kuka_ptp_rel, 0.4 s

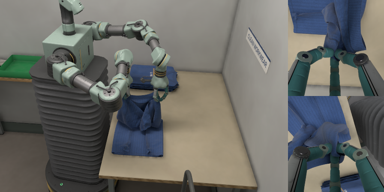R joints 86 33 -76 132 -129 126 100, 354 -121 1037, -1 0 -100, -69 72 1, 4, tips 0 -14 145, 6 1 147, -10 2 146. L joints 106 -8 -111 60 143 -93 43, 543 -98 1039, 1 0 -100, -66 75 0, 3, tips 0 4 146, 10 -7 144, -8 -9 147. Torso joints 412. Base. Camera 658 -1330 1936, -13 80 -58, 98 18 4

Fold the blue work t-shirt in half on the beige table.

R: GRIP(26.5)
L: PTP_REL {A1 0.04, A2 0.15, A3 0.00, A4 0.28, A5 -0.07, A6 0.09, A7 0.07}
L: GRIP(28.2)
